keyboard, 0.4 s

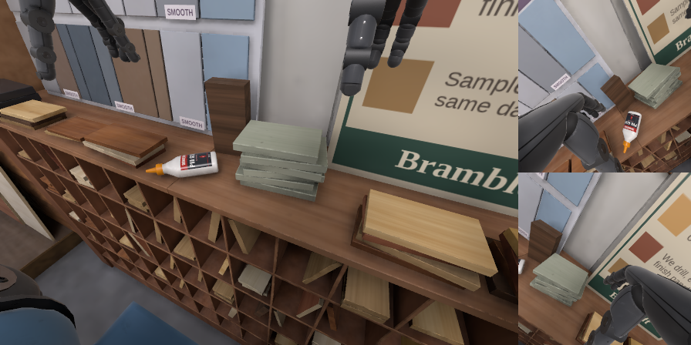R 105 53 245, 0 100 0, 43 0 90, 96, tips 17 -13 122, 29 106 124, 6 107 125, -18 107 121. L -239 67 340, 0 100 0, -43 0 -90, 96, tips 17 13 122, 29 -106 123, 6 -107 125, -18 -107 121. Camera 353, 0 63 78, 100 0 0

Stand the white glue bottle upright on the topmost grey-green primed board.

L> d6 f13 w10 q2 l1 x5 thumb 0 -12 3 index 0 6 2 middle 0 4 1 ring 0 3 0
